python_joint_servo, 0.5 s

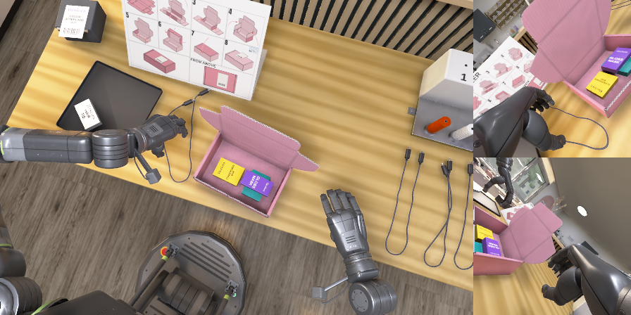R joints 19 58 -19 111 89 -31 -39, 499 -230 1024, 53 32 -78, 47 66 59, 36, tips 15 21 124, 21 72 126, 4 72 125, -12 73 122, -27 75 109. L joints 83 62 -90 123 53 -63 57, 444 206 985, 1 -1 -100, -97 23 -1, 64, tips 15 -7 124, 21 -86 126, 4 -86 125, -12 -86 122, -28 -89 109. Torso joints 343. Base. Camera 333 -74 1823, 19 12 -97, 50 -86 -1
right.servo_j([0.334, 1.020, -0.331, 1.945, 1.556, -0.548, -0.673])
right.gripper.move(0.036)
right.move_thumb(0.015, 0.021, 0.124)
right.move_index(0.021, 0.072, 0.126)
right.move_middle(0.004, 0.072, 0.125)
right.move_ring(-0.012, 0.073, 0.122)
right.move_little(-0.027, 0.075, 0.109)
left.servo_j([1.443, 1.079, -1.564, 2.154, 0.919, -1.102, 0.999])
left.gripper.move(0.064)
left.move_thumb(0.015, -0.007, 0.124)
left.move_index(0.021, -0.086, 0.126)
left.move_middle(0.004, -0.086, 0.125)
left.move_ring(-0.012, -0.086, 0.122)
left.move_little(-0.028, -0.089, 0.109)
torso.move(0.343)
base.move(0.000, 0.000, 0.000)

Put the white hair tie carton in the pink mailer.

right.servo_j([0.336, 1.020, -0.332, 1.945, 1.553, -0.549, -0.669])
right.move_ring(-0.012, 0.072, 0.122)
right.move_little(-0.028, 0.075, 0.109)
left.servo_j([1.395, 1.427, -1.555, 2.050, 1.226, -0.819, 0.409])
base.move(0.000, 0.000, 0.001)
